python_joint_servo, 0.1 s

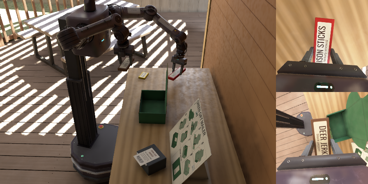R joints 141 62 -115 136 -74 34 76, 342 -171 1173, 0 22 -98, 100 2 0, 55. L joints 87 34 -126 55 -54 30 9, 572 308 874, -7 -21 -98, -95 32 0, 55. Torso joints 820. Base. Camera 870 -1531 1950, -26 78 -56, 95 31 -2
right.servo_j([2.454, 1.082, -2.008, 2.377, -1.296, 0.591, 1.327])
right.gripper.move(0.055)
left.servo_j([1.515, 0.598, -2.190, 0.963, -0.948, 0.528, 0.160])
left.gripper.move(0.055)
torso.move(0.820)
base.move(0.000, 0.000, 0.000)

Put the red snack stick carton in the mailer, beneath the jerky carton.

right.servo_j([2.453, 1.080, -2.009, 2.374, -1.296, 0.591, 1.326])
right.gripper.move(0.052)
left.servo_j([1.546, 0.611, -2.187, 0.987, -0.977, 0.531, 0.156])
left.gripper.move(0.052)
